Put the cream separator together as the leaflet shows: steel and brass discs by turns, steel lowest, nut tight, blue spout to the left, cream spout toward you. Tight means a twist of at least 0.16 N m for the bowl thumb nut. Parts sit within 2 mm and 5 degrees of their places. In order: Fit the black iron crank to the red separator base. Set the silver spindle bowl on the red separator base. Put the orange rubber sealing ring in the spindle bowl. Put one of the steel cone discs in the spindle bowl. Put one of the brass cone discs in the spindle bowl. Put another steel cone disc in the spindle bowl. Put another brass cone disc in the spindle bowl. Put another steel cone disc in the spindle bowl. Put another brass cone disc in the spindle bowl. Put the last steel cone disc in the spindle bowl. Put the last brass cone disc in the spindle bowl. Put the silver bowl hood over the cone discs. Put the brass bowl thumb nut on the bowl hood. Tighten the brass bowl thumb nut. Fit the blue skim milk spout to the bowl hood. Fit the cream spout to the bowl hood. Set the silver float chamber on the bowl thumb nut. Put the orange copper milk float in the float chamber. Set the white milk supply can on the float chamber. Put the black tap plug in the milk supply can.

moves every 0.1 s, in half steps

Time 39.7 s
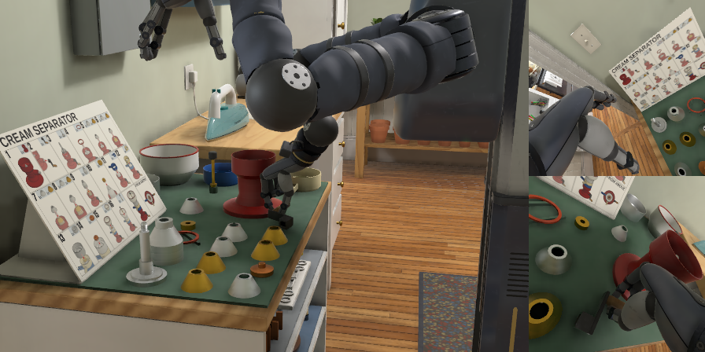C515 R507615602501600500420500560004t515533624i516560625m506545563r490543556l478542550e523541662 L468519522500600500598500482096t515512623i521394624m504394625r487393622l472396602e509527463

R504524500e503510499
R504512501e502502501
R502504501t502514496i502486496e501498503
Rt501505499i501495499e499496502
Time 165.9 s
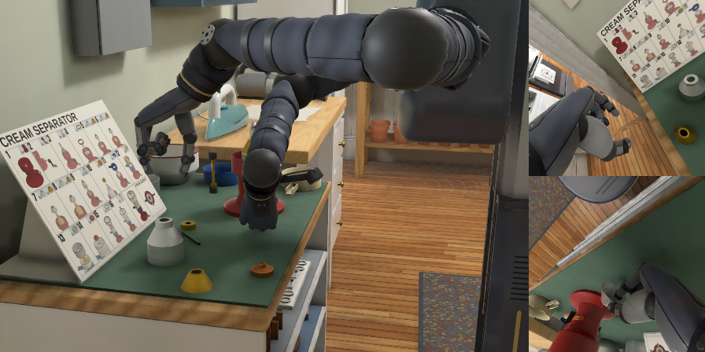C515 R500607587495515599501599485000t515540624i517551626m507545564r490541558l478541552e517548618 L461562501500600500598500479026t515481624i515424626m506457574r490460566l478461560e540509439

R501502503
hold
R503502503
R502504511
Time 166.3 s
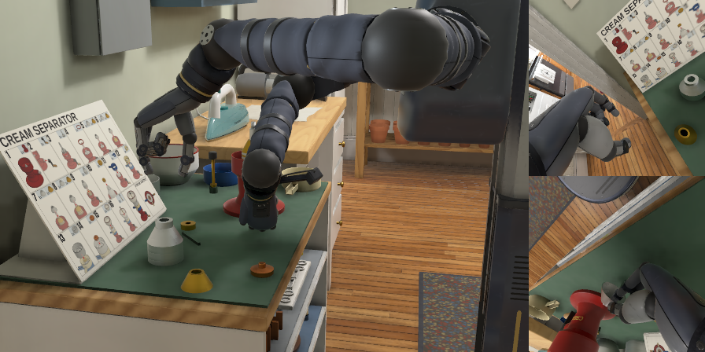C515 R500607588495514599501599486000t515540624i517551626m507545564r490541558l478541552e517548618 L461562501500600500598500479026t515481624i515424626m506457574r490460566l478461560e540509439

R500506522
R497508529t502508498r500501499
R497510529e505512498
R500512517e508516486
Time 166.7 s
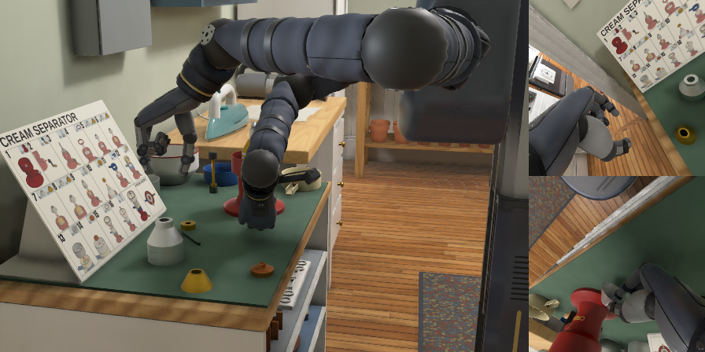C515 R500609593495515599501599485000t515540625i517552626m507545564r490542557l478541552e517549622 L461562501500600500598500479026t515481624i515424626m506457574r490460566l478461560e540509439

R503512499e509516471
R504510489
R505508487
R504508489
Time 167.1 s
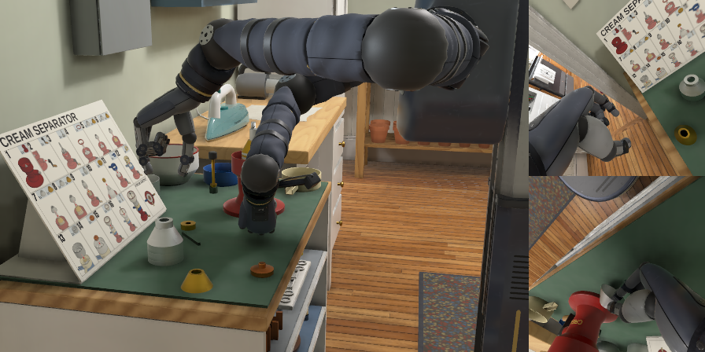C515 R500610591495515599501599485000t515540625i517551626m507545564r490542557l478541552e518551620 L461562501500600500598500479026t515481624i515424626m506457574r490460566l478461560e541509439

R505506491
R503504497
hold
hold
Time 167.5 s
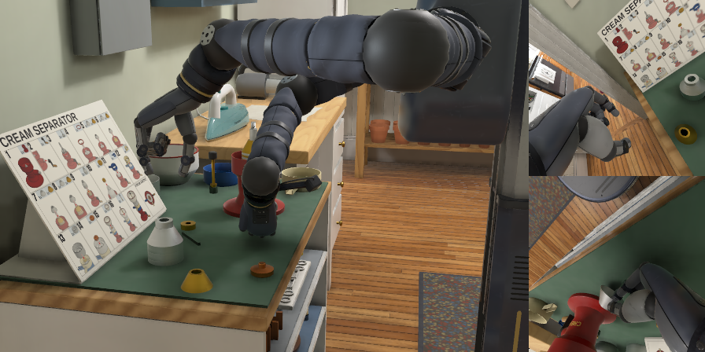C515 R500611589495514599501599486000t515540625i517552626m507545564r490542557l478541552e518552619 L461562500500600501598501479026t515481624i515424626m506457574r490460566l478461560e540509439

hold
hold
R503500503t501506498i501496499
Rt500502500i500499500
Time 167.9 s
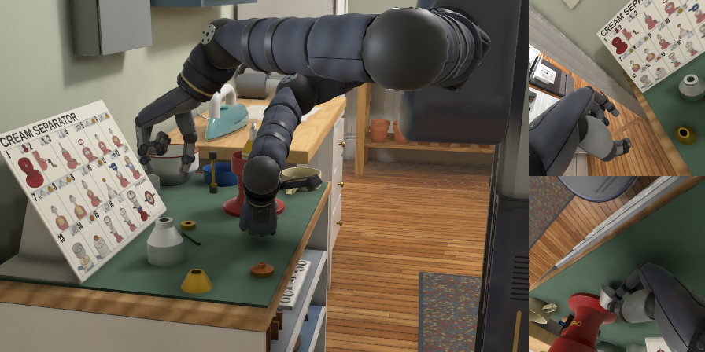C515 R500611589495514599501599486000t515540625i517552626m507545564r490542557l478541552e518552619 L461562501500600500598500479026t515481624i515424626m506457574r490460566l478461560e540509439

R501500503t500499500i500501500
R501500503t500497500i500502500
R503500497497500501500t500497500i499503500
R504500489494500500500t500496500i498509501e507508471
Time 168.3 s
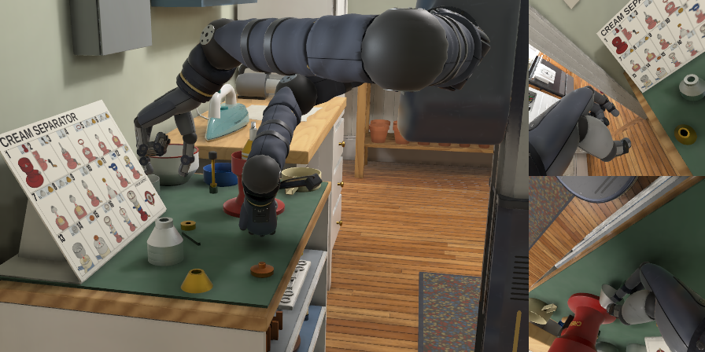C515 R500610589495516599500599484000t515536625i517551626m507545564r490542557l478541552e518552619 L461562501500600500598500479026t515481624i515424626m506457574r490460566l478461560e540509439

R505498481492500499500t500493499i498515500m500499505r500500502l500498503e510510469
R507496477490500498500t500496499i498514500m500499507r500498506l500499503e508506469
R506486472487500499500i500505498m500499507
R506478472483500500500t500501500i500499499m500499504r500500504l501498503
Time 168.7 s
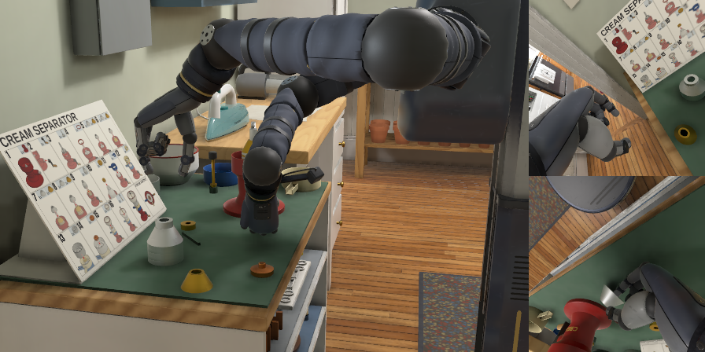C515 R501608582495524597501597476006t515532624i515563625m507543571r490540562l478540555e519553618 L461562501500600500598500479026t515481624i515424626m506457574r490460566l478461560e540509439

R504466478478500500500t500501500m500500502r500501503l501498503
R504460489475500499500m500500502r500500502l501499503e487474506
R503466497479500498500r500500502e488474504
R502480501487502499500
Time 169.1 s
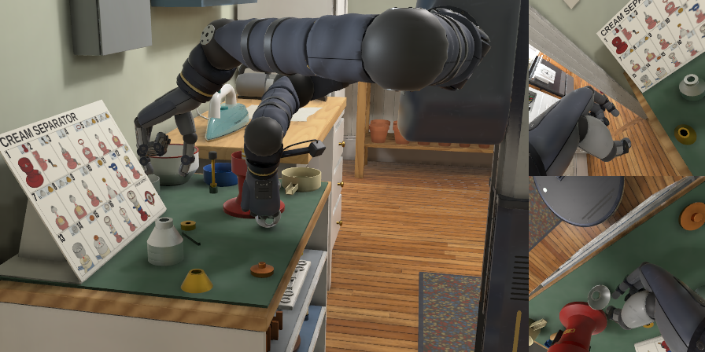C515 R501602579495538592502592462004t515533624i515561625m507543573r490541565l479539558e517549623 L461562501500600500598500479026t515481624i515424626m506457574r490460566l478461560e540509439

R502492501r500500501l500500501
Rm499500501
hold
R502500501
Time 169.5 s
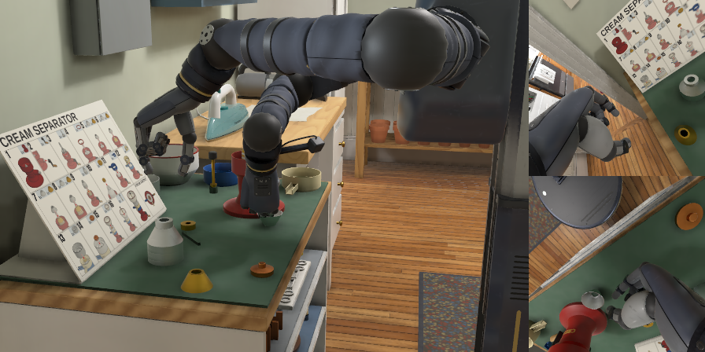C515 R501601579496540592501592460004t515533624i515561625m506543574r490541566l479539559e517548624 L461562501500600500598500479026t515481624i515424626m506457574r490460566l478461560e540509439

Rt500498500i500502500
R503500503497502503500
R503502508492504505500
R505502515486510508500
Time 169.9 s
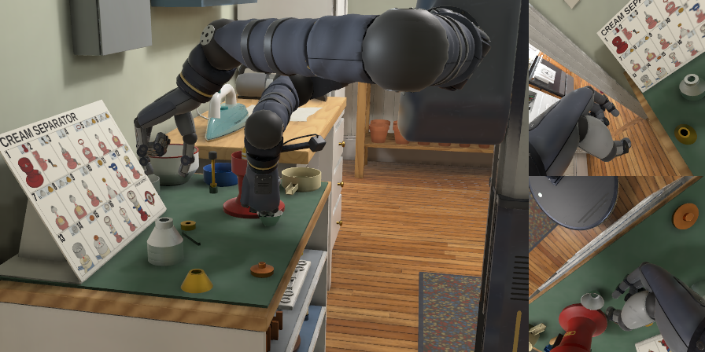C515 R502601579496542591499591458007t515531624i516562625m506543575r490541566l479539559e517548626 L461562501500600500598500479026t515481624i515424626m506457574r490460566l478461560e540509439

R506502517480514512500
R508502518476516517500
R507502520476518519500e500494534
R507502520476520519500e497484535
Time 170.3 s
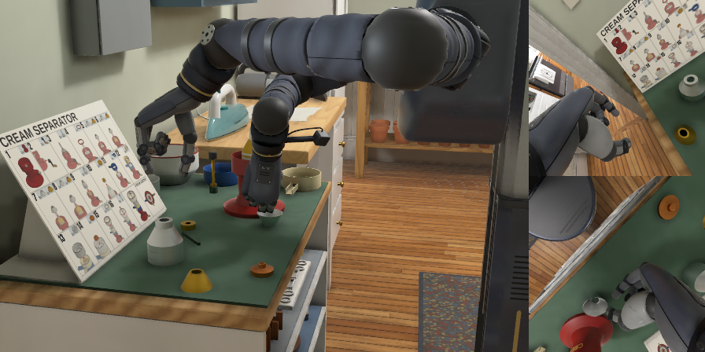C515 R503601583501558581481580443007t515531624i516562625m506543575r490541566l479539559e518549637 L461562501500600500598500479026t515481624i515424626m506457574r490460566l478461560e540509439

R507500520474520518500e503490537
R508500518474520518500
R510502519474520518500
R512502520474520518500
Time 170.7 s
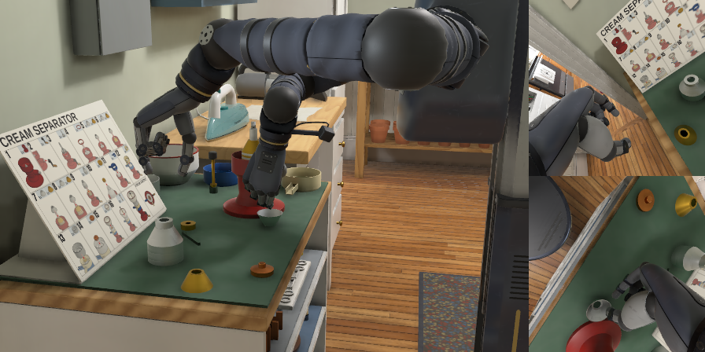C515 R504602586504573568462564433007t515531624i516562625m506543575r490541566l479539559e521549650 L461562501500600500598500479026t515481624i515424626m506457574r490460566l478461560e541509439

R509502521476520519500
R510502519476520519500
R511502517476520519500
R513502516475520520500
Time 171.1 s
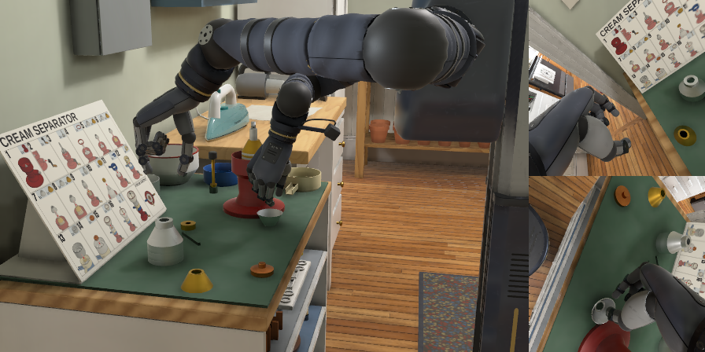C515 R506603590502585552444544430007t515531624i516562625m506543575r490541566l479539559e527552661 L461562502500600500598500479026t515481624i515424626m506457574r490460566l478461560e542510438

R513502516475518520500e541526544
R514502514476518519500
R514500514476520519500
R513502516474520518500
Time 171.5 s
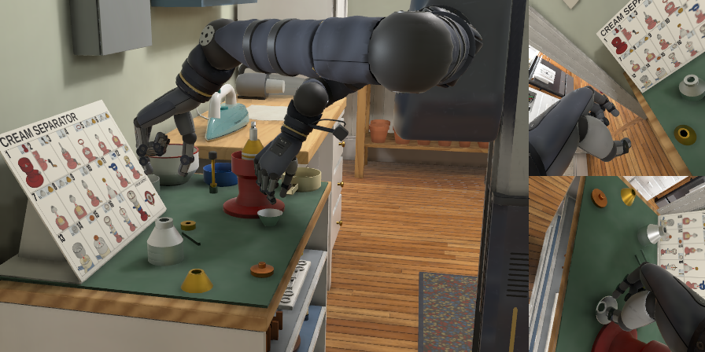C515 R508603593496593535429522433007t515531624i516562625m506543575r490541566l479539559e537557671 L461562501500600500598500479026t515481624i515424626m506457574r490460566l478461560e544512437

R514504520474520518500
R512506524476518519500
R510506525475518520500
R510506523473520520500
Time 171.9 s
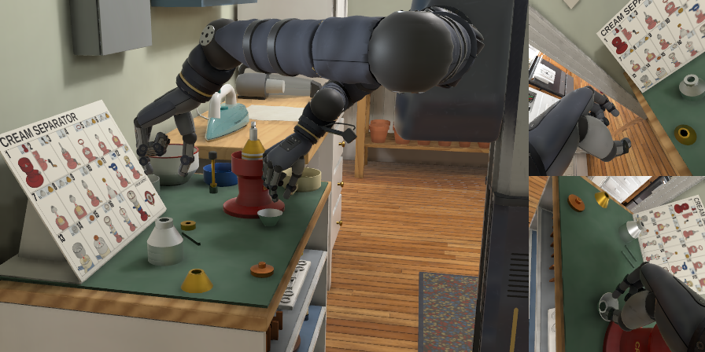C515 R509604597486597518419499442007t515531624i516562625m506543575r490541566l479539559e550561681 L461562501500600500598500479026t515481624i515424626m506457574r490460566l478461560e544511438

R511504521474520518500
R514504518474520518500
R515506517475520520500
R513508516475520520500
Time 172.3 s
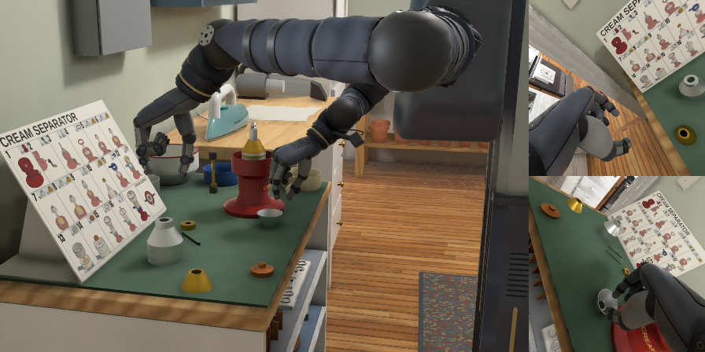C515 R511604600474597502413477457007t515531624i516562625m506543575r490541566l479539559e566564688 L461562501500600500598500479026t515481624i515424626m506457574r490460566l478461560e544511437

R512510518476518519500
R510514519476516517500
R506520517479516516500
R503524510485512511500
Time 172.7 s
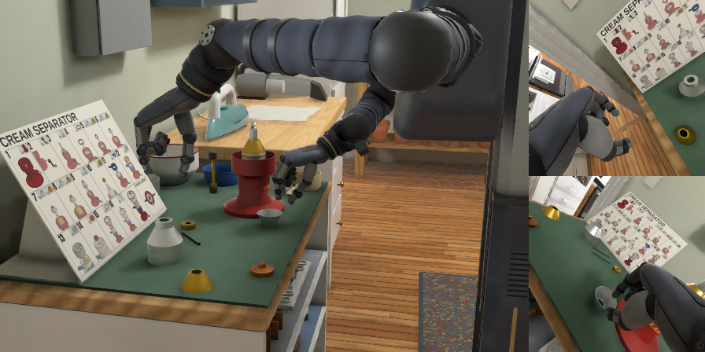C515 R512607603463592491412462473007t515531624i516562625m506543575r490541566l479539559e579566691 L461562501500600500598500479026t515481624i515424626m506457574r490460566l478461560e544511437

R503526503493506506500e510506497
R502516501497502503500
hold
hold
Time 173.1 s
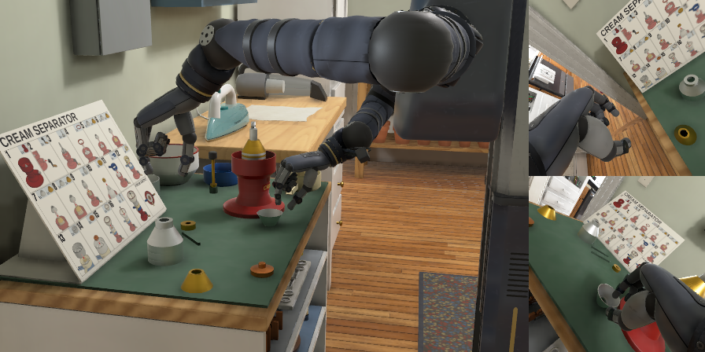C515 R512610603461591489412459475007t515531624i516562625m506543575r490541566l479539559e582567691 L461562501500600500598500479026t515481624i515424626m506457574r490460566l478461560e544511437

R502502501
hold
R499510497
R497520497
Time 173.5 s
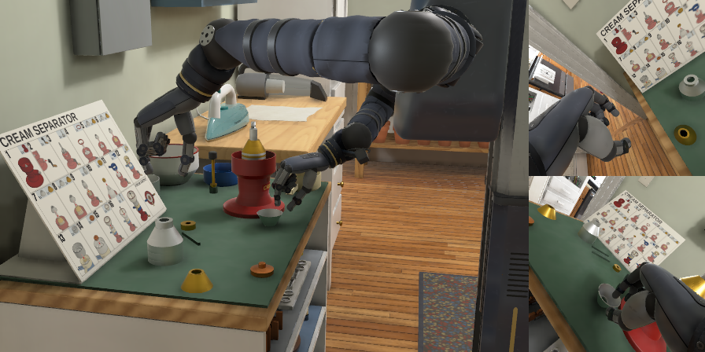C515 R511611603461591489412459475007t515531624i516562625m506543575r490541566l479539559e582567690 L461562501500600500598500479026t515481624i515424626m506457574r490460566l478461560e544511437

R494526498
R493526497
R493524497
R494518498
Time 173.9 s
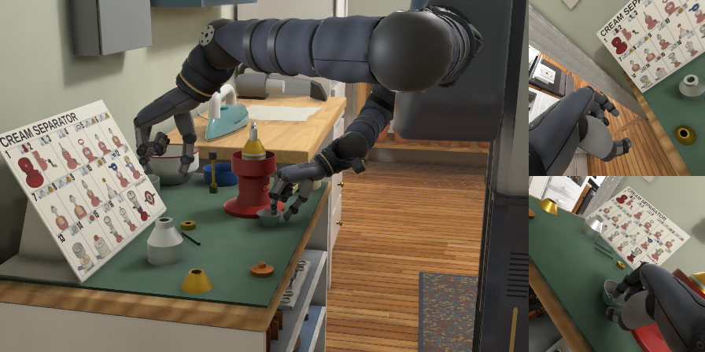C515 R509616602461591489412459475007t515531624i516562625m506543575r490541566l479539559e581569688 L461562501500600500598500479026t515481624i515424626m506457574r490460566l478461560e544511437

R498510499
R502504501
hold
Rt500505500i500497500
Ri500496500
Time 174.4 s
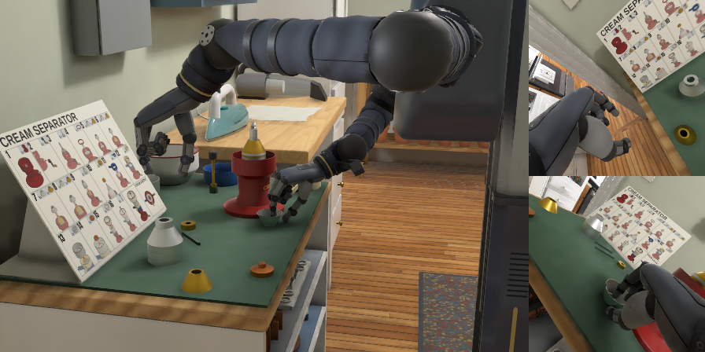C515 R509617602461591489412459475006t515532624i516562625m506543575r490541566l479539559e581570688 L461562501500600500598500479026t515481624i515424626m506457574r490460566l478461560e544511437

Rt500505500i500496500
Rt500505500i500496500
Rt500504500i500496500
Rt500504500i501496500
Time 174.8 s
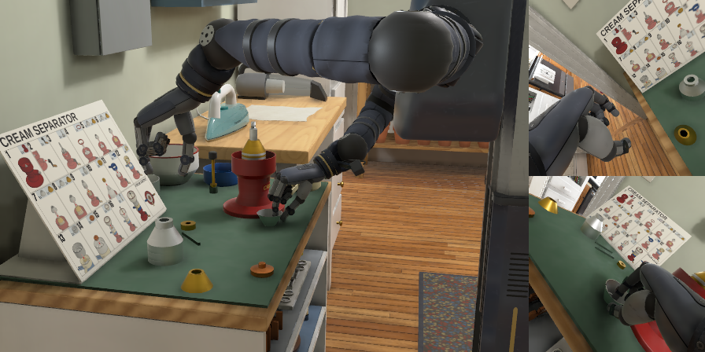C515 R509617602461591489412459475000t515538624i516556625m506543574r490541566l479539559e581570688 L461562501500600500598500479026t515481624i515424626m506457574r490460566l478461560e544511437

Rt500505500i501495500
Ri501495500
Rt500502499i500498499
Rt501506497i501494497m501500498r500500498l500501499
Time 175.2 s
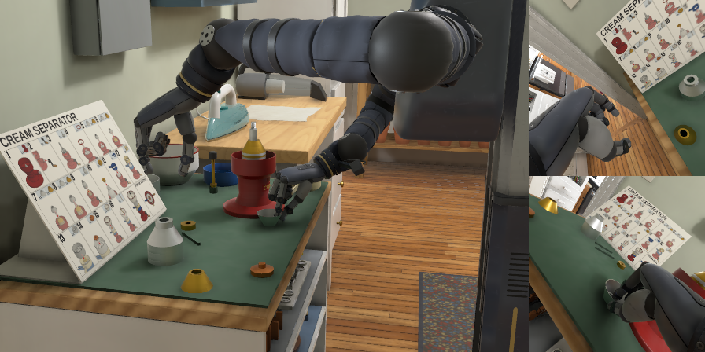C515 R509616602461591489412459475000t515540625i517553626m506543574r490541566l479539559e581570688 L461562501500600500598500479026t515481624i515424626m506457574r490460566l478461560e544511437

Rt501507497i501493497m501500497r500500497l501500497
Rt501511497i501493498l501501497
Ri501495498m500500497r500500497
R502500501m500500497r500500497l501501498
